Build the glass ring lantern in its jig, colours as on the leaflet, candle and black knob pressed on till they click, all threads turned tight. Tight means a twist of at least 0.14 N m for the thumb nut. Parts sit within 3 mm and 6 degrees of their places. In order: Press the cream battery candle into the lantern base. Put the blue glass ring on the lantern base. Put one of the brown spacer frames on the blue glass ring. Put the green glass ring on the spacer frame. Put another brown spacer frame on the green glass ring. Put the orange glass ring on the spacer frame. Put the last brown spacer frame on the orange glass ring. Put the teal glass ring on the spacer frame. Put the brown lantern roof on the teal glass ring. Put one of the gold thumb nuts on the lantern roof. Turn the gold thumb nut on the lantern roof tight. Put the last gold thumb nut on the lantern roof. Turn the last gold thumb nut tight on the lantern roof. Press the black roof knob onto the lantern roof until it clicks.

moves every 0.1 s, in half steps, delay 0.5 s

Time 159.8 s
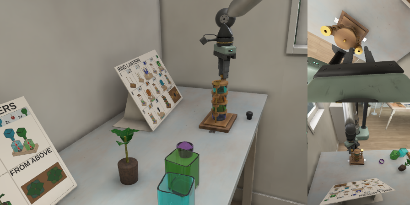C520 R568575521500600500463500593033e638468491

R500500500500392500500e517510531
R500500500500392500500
R500500500500402500500
R500500498500440500500
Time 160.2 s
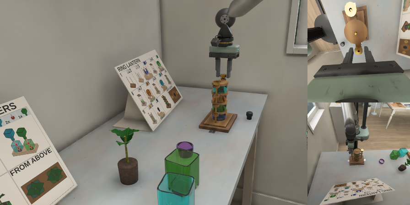C520 R568575521500600500411500546033e640469494

R500500500500480500500
R500500500500496500500
hold
hold
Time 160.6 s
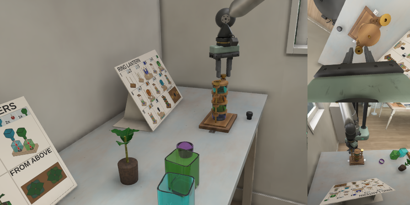C520 R568575521500600500405500467033e643471500

R500500500500502500485
hold
hold
hold
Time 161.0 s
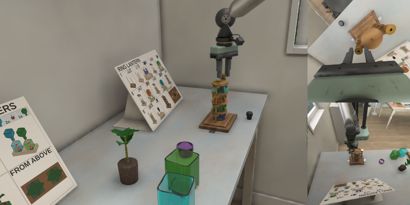C520 R568575521500600500413500451033e644472502

R500500500500508500493
R500500500500544500504
R500502500500584500500
R500502500500604500500
R500500500500606500500
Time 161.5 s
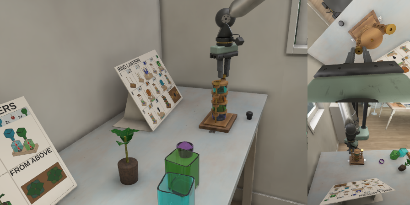C520 R568575521500600500413500451024e644472502

R500500500500606500500
R500502500500608500500
R500502500500606500500
R500502500500606500500
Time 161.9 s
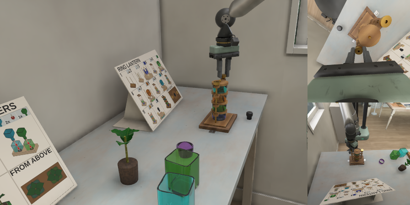C520 R568575521500600500400500493023e642470497

R500500500500608500500e492498490
R500500500500606500500
R500500500500606500500
R500502500500606500500
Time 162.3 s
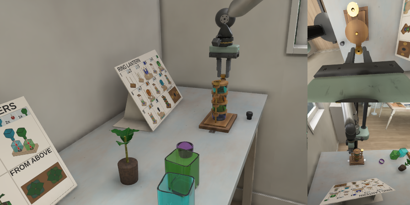C520 R568575521500600500426500567023e639469492

R500502500500606500500
R500502500500608500500
R500502500500608500500
R500500500500606500500
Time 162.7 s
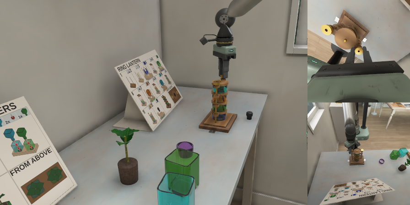C520 R568575521500600500498500600023e637468489

R500500500500606500500
R500502500500606500500
R500500500500606500500
R500500500500608500500
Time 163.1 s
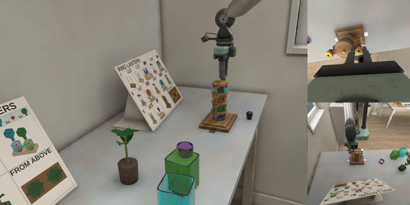C520 R568575521500600500572500570023e635468486

R500500500500608500500e498500498
R500500500500606500500
R500502500500606500500
R500502500500606500500
